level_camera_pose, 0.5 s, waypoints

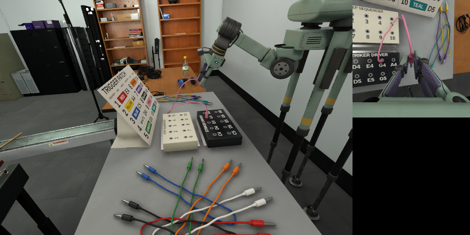R 113 247 791, -39 89 21, -4 -25 97, 13. Base. Camera 447, -3 49 87, 100 6 0
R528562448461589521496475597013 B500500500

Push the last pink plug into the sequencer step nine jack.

R512561429428567517512488599000
